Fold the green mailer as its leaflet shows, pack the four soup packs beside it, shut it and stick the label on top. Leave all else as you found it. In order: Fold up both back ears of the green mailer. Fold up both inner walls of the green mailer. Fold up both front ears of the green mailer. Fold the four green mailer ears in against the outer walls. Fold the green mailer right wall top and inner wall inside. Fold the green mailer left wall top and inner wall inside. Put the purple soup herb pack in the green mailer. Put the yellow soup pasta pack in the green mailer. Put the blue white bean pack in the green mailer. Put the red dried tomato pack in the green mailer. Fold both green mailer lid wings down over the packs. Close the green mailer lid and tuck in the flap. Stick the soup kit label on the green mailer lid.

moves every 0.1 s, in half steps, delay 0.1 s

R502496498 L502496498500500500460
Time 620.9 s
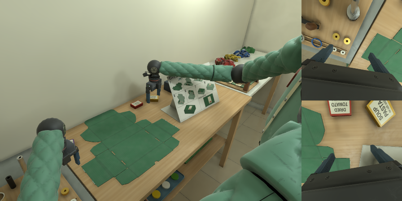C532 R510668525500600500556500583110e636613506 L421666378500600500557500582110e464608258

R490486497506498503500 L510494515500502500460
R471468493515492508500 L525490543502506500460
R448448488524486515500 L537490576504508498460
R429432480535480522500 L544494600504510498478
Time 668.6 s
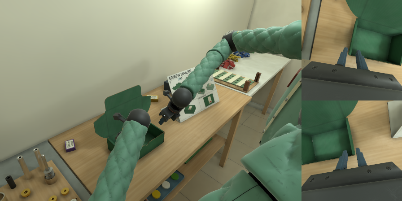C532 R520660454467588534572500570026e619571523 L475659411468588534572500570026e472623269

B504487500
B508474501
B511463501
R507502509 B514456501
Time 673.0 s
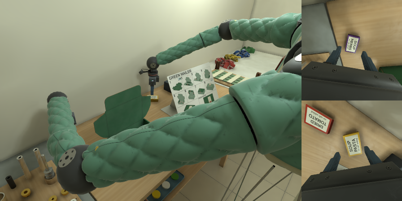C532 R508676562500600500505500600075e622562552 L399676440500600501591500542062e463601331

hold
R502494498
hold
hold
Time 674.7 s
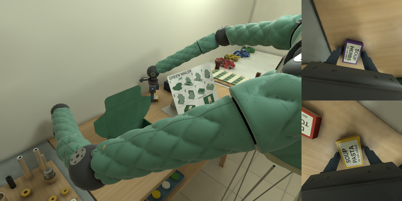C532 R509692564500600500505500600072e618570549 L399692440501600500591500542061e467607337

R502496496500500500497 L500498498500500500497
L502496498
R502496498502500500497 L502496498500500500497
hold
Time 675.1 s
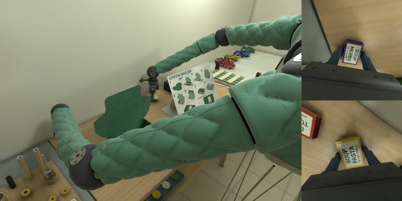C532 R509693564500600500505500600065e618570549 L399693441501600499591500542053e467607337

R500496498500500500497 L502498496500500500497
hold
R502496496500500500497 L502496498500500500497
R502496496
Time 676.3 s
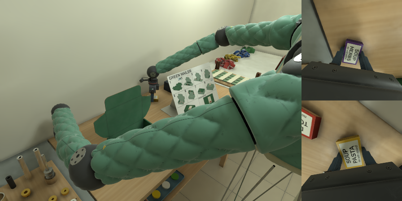C532 R509693564500600500505501600057e618570549 L399693441500600499590500543044e467607337

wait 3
R500494498 L502496498
R500480498 L502482498
R500464496 L500466498
R502448496 L500448496e490480515
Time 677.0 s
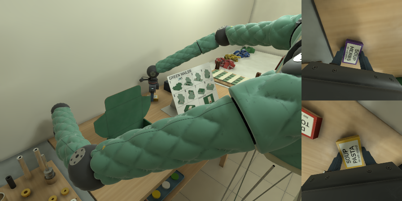C532 R509689564500600499505501600057e619569550 L399690441500600499590500543044e467606336

R504440498 L502442498e489476513
R502444498 L502444498
R500456498 L502458498
R502476498 L502478498
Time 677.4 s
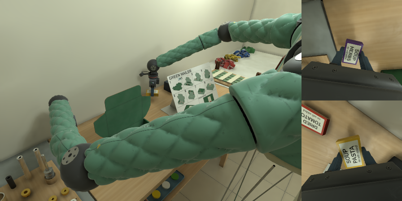C532 R509679563500600500505500600057e622564552 L399679440500600500590500543044e464602332

L500492498
hold
hold
R497470476502504500500 L502496498
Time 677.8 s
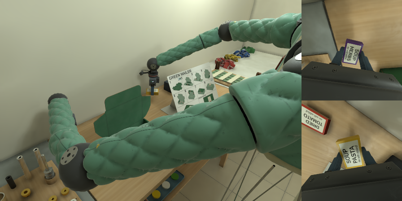C532 R509679564500600499505501600057e622563552 L399679441500600499590500543044e464601332

R494442450502508500500e488476501
R492414428500514500500e486468504
R490402417500518500500e490466503
R489394409500518500500e484466502
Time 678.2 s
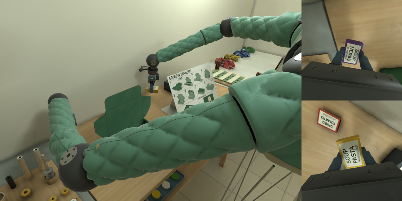C532 R507663551499600500514500599057e625555554 L399678441500600499590500543044e464601332

R490396411500518500500e480468500
R488398413498518498500e478470499
R489398409498518498500e471466497
R495406402500518500500
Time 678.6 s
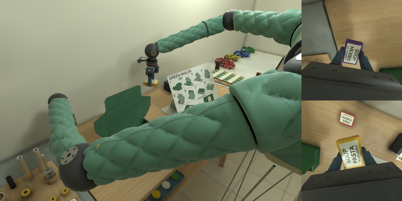C532 R505642532500600500527500596057e624546555 L399678441500600499590500543044e464601333

R502418393500518500500
R516442381498518500500
R527466372498520500500e469492494
R533480371500518498500
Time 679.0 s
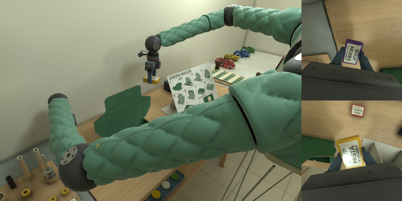C532 R508629508499600500541500591057e622541554 L399678441500600499590500543044e464601333

R533482367500518498500
R531488368498518500500
R525498370498518500500e440516483
R499532389500520500500e416530474
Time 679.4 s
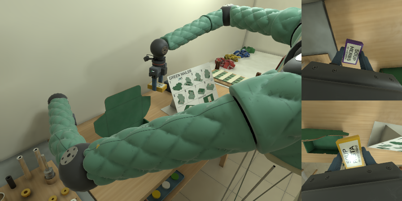C532 R515627481499600500552500585057e614542552 L399678441500600499590500543044e464602333

R471568407500520498500e401550465
R453594423498520498500e400570457
R446598434498518500500e408570454
R446602436500518502500
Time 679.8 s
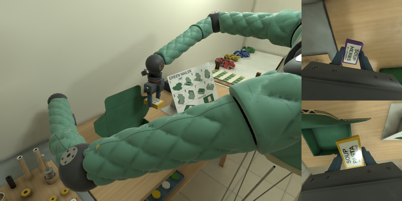C532 R507643465501600500563500577057e600550547 L399679441500600500591500543044e464601333

R449600442500516502500 L505492495
R458610455500512502500e438580449 L520474478500498500500
R473618473500508502500e456578455 L535456456500494500500
R487628489500504502500e473580461 L551436434500492500500
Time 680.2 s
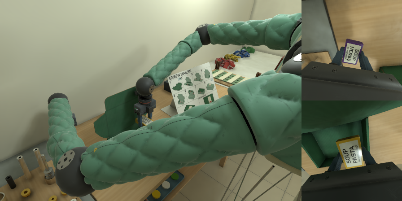C532 R496670453501600500572500570057e582569534 L402674436500600499590500544044e463601325

R496622500500502502500e486574467 L561426422500490500500
R500594504 L566416414500488500500
R503556506500500502513 L571420415500488498500
R502524504 L582428428500490498500
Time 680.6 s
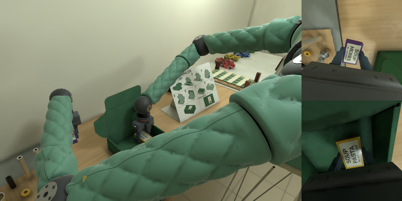C532 R496690453500600500572500569057e581581529 L415659419500600500586500551044e463598301

R502500502 L598440440500490498500e508488431
R502460502 L616458458500488498500e510496448
R504420502 L626472479500488498500e512508468
R506390499e498444518 L624496512498490498500
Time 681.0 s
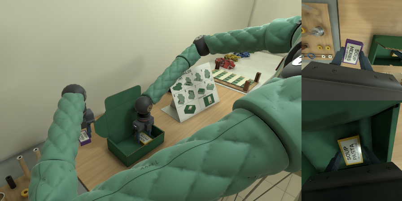C532 R496686453500600500572500569070e581580530 L435650410500600500582500557044e465596288

R511378505e507440523 L619514536498488498500
R527382525500506498500e528442533 L612530561500488498500
R546392547500514498504e553444544 L606538576500490500500
R564412569500520500500e576450550 L600540581500490500500
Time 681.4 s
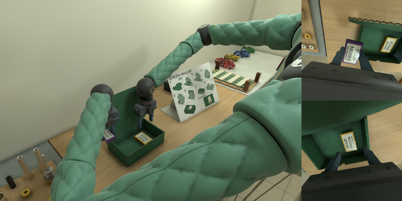C532 R501659457500600500575500566074e589564539 L461655421500600500577500564044e468605295

R576426582500522500500e597456553 L598546577500490498500
R578436585498524500500e604460548 L574566562500492500500
R577436588500524500500 L549592543500494500500
R578438585500524498500 L525614521
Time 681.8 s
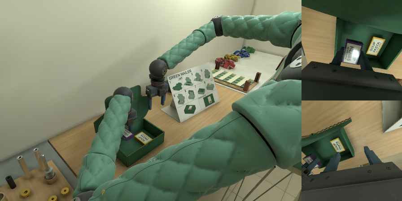C532 R514646474499600500584501554074e606556548 L476668434500600499573500569044e472614307

R576438584500524498500 L505616505
R574438584500524498500e611464523 L500588496
R574438584500524498500e611462517 L500552496502500502514
R579436587502524500500e616468511 L500522498
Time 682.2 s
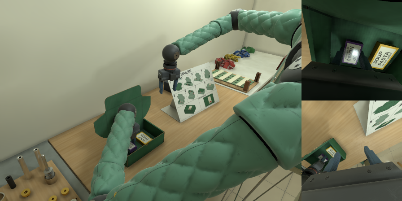C532 R533631495500600499594501535074e639545557 L478690436501600499572500569044e479623310

R576440586502524500500e613474505 L500498498
R569444593500524498500e607476500 L500460498
R560454600500524498500e592482493 L500426496e493490507
R545472612500524498500e575490491 L500396496e473466507
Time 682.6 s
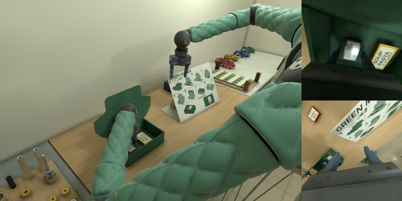C532 R547620516500600499598501518074e665540557 L478683436500600500572500569058e478622310

R530488623502526500500e555496492 L501380492500504500500e462454504
R523496626502524500500e538500494 L488376485506518499500e463446490
R521500626500524500500e526502495 L477386478512534499497
R521500626500524500500e516504496 L466402472516546500500
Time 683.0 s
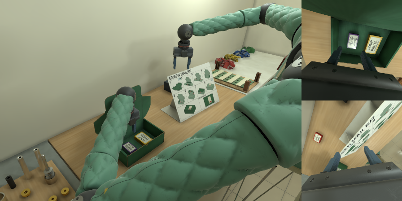C532 R552619540500600500600500502074e675539555 L476662434500600503578498562058e472615307

R520502622502524500500e506500499 L466424468518554500500
R524510622502524500500 L464434466520556500497
R530522621502524500500 L462436466522558499500
R537540612502524500500 L460438468520556500497
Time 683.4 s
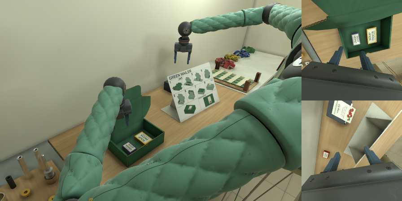C532 R558622570500600499598500482074e682540554 L468644427505598518597492521052e467601291

R542556604502524500500 L458440471520556500500
R546566599502524500500e484516504 L455446475520556500497
R548570599502524500500e480516504 L445452480522558501500e493466477
R546566597502524500500e474518505 L438464489522558501497
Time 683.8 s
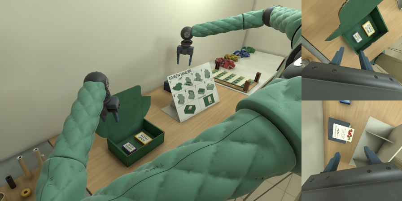C532 R566634590500600499594500467074e683542554 L459634423513595527598492483046e466594283

R545566595502524500500 L431474496520558500500
R545570595502524500500 L430486502520556500497
R545568595502524502500 L430492506520554502500
R547568595500524502500 L442496505516546502500
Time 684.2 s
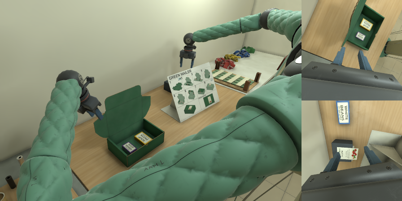C532 R576651614500600499586500449074e679548554 L443629423527590534580499440040e464590283

R547570595502524500500e440538507 L458498503512534501500
R540580584502520500500e423542509 L480498498508518501500
R532584567502516500500
R521572538502510500500
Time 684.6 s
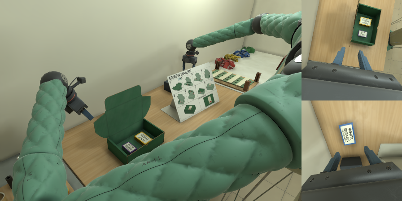C532 R585669634500600499577500436074e668555555 L437629424532588535569503428040e463590285

R507550511502504500500 L502498496
R500524498
hold
hold
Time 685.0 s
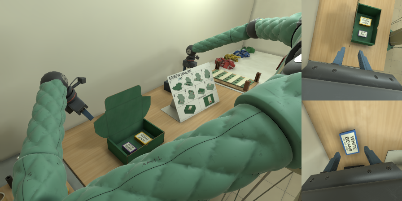C532 R586676636500600500576500434074e665560555 L437629424532588535569503428040e463590285

R502496496
R502500498
R500520504
R499540510500498500500
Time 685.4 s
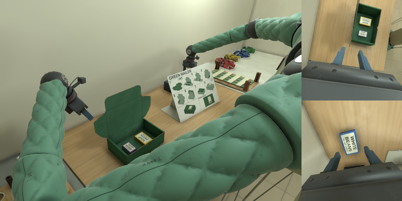C532 R586677636500600500576500435074e665560555 L437629424532588535569503428040e463590285

R497556508 L500498498
R498560504
R500546500
R502530498
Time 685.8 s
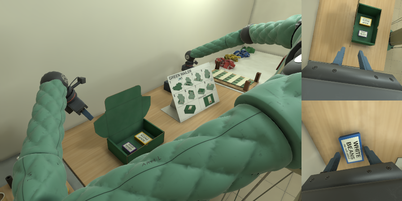C532 R586691638500600499576500435074e656569554 L437629424532588535569503428040e463590285

R502512496
Re466512498
hold
R500492498500500500497
